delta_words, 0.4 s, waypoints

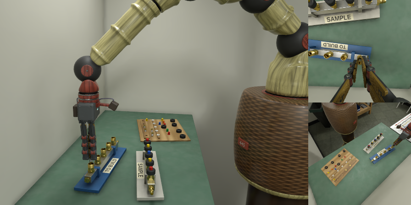R -199 376 793, 1 100 0, 1 0 -100, 13. Base. Camera 1333, 1 24 97, 100 -3 0

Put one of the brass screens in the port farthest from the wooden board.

R down 4 near 1 tipaway 0 close 2 B500500500
